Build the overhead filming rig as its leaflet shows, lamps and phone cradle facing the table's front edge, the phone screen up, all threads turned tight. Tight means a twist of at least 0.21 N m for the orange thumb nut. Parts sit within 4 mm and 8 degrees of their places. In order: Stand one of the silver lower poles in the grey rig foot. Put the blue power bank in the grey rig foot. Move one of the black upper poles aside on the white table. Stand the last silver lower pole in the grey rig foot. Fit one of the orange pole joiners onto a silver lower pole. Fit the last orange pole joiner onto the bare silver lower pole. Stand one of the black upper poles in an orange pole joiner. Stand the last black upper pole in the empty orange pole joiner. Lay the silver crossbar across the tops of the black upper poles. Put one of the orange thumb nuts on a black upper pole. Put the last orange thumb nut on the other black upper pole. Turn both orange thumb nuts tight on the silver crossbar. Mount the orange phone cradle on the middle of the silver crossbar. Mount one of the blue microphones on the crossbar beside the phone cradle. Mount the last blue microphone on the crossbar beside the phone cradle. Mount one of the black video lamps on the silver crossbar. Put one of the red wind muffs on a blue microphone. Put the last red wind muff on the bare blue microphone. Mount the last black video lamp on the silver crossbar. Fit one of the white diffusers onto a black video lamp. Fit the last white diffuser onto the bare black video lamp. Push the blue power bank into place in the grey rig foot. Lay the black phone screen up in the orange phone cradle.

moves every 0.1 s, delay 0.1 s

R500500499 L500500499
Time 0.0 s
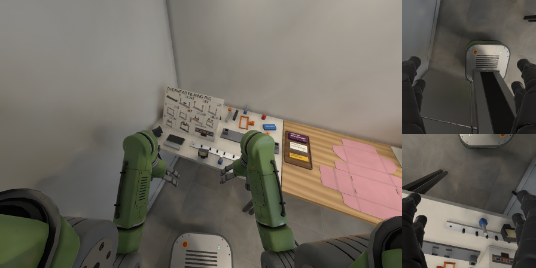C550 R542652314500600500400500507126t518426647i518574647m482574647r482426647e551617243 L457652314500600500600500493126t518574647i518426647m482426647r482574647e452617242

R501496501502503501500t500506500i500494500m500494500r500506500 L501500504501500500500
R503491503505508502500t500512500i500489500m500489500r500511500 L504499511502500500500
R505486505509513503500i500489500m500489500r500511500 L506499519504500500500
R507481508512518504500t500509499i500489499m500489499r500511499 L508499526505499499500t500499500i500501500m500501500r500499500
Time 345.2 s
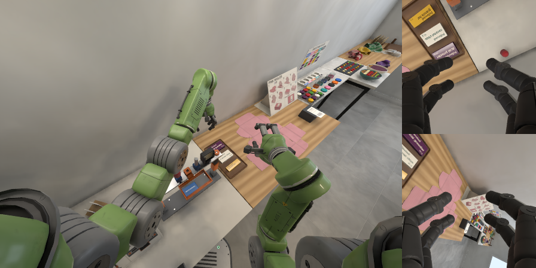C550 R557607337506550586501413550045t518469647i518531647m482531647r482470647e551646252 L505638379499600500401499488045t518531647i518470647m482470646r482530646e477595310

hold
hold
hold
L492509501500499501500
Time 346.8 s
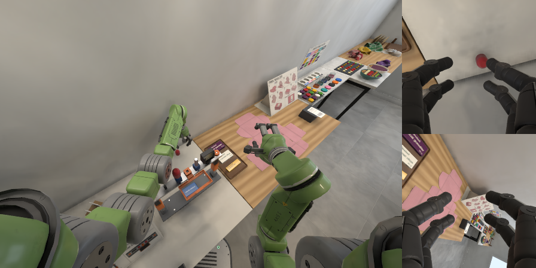C550 R557607337506550586501414550045t518469647i518531647m482531647r482470647e551646251 L470688385498600498405497468045t518531647i518470647m482470646r482530646e461619310

L480531494502494498500
L487521495502496499500
L492512496501498500500
L496504498
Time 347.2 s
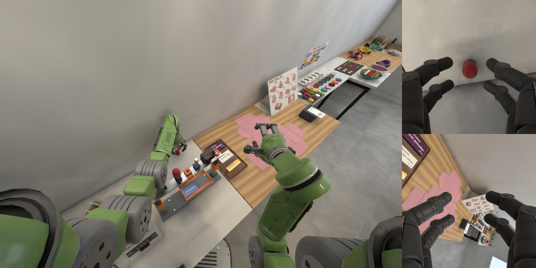C550 R557607337506550586501414550045t518469647i518531647m482531647r482470647e551646251 L463700383500600500408500460045t518531647i518470647m482470646r482530646e457625307

hold
hold
L500508499
L501516499500499500500
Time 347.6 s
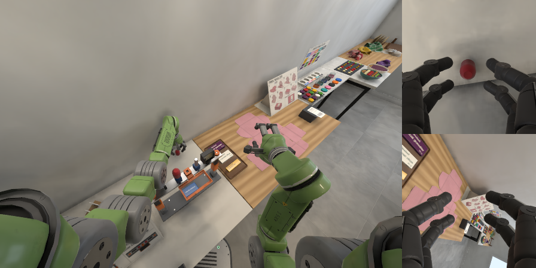C550 R557607337506550586501414550045t518469647i518531647m482531647r482470647e551646251 L462703383500600500408500460045t518531647i518470647m482470646r482530646e456625307

L501518499
L501517500
L500518499
L500517499
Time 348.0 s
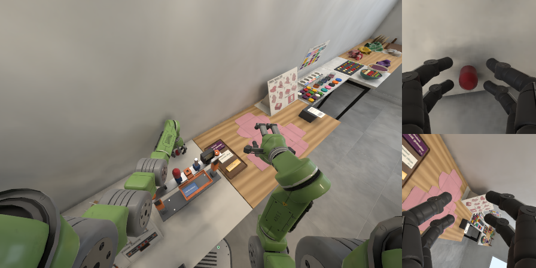C550 R557607337506550586501414550045t518469647i518531647m482531647r482470647e551646251 L462711383500600499409500459045t518531647i518470647m482470646r482530646e457624310

L500510499
L500502499501500500500
hold
Lt500497500i500503500m500503500r500498500
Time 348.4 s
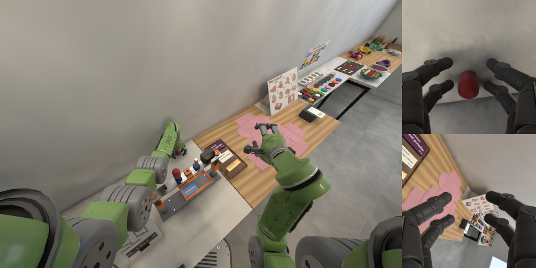C550 R557607337506550586501414550045t518469647i518531647m482531647r482470647e551646251 L462714383500600500409500459045t518531647i518470647m482470646r482530646e457624310

Lt500494500i500505500m500508500r500492500
Lm500505500r500490500
Lt500494500i500505500m500505500r500495500
Lt500495500i500505500m500505500r500496500
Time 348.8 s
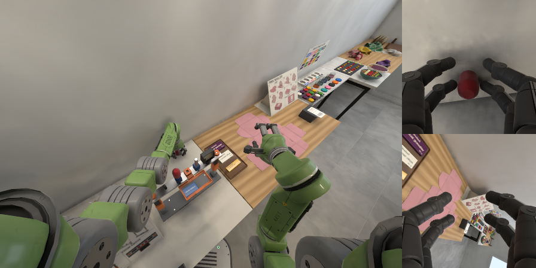C550 R557607337506550586501414550045t518469647i518531647m482531647r482470647e551646251 L462714383500600500409500459034t518525647i518475647m482475646r482523646e457624310

Lt500498500i500502500m500501500r500499500
Lt500494498i500509498m500509498r500490498
Lt500488496i500517494m500517494r500481494
L500498498t500485494i500521492m500522492r500477491
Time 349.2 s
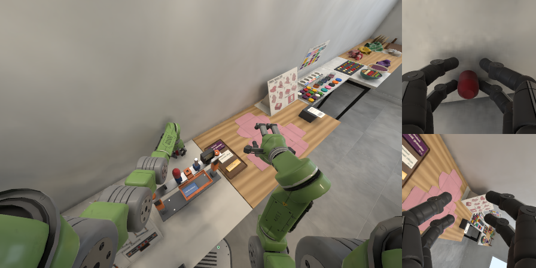C550 R557607337506550586501414550045t518469647i518531647m482531647r482470647e551646251 L462714383500600500409500459018t518517645i518483645m482478646r482520646e457624310

L500492499t500503501i500496501m500501500r500501500
L500486499i500489505m500501501
L500482498
L500483498m500503500
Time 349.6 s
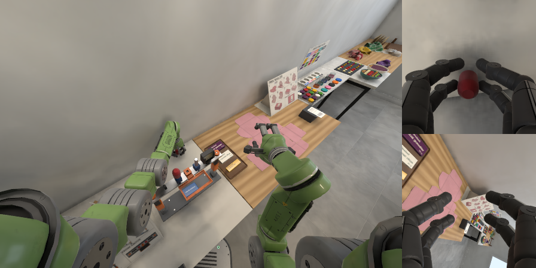C550 R557607337506550586501414550045t518469647i518531647m482531647r482470647e551646251 L462710383500600500409500459019t518518646i518483646m482478647r482522646e457625309

L500489499r500499500
Li500499500
Lm500503499r500498500
Lm500503499
